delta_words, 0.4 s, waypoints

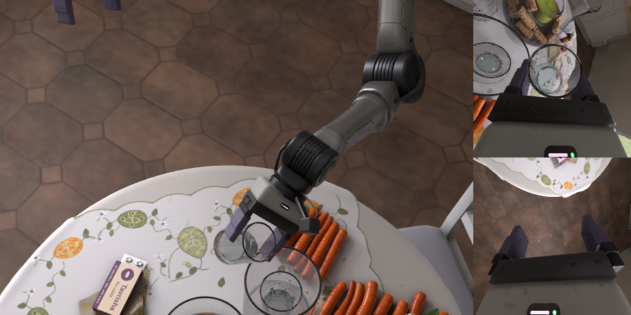R -249 928 880, 7 85 -52, -66 -35 -67, 94. L 40 1080 499, -56 56 -61, -80 -56 22, 66. Camera 1344, 1 85 52, 100 -2 0

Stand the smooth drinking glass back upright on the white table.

R right 0 L left 14 up 1 away 8 tipnear 2 cw 2 tipright 2 close 10
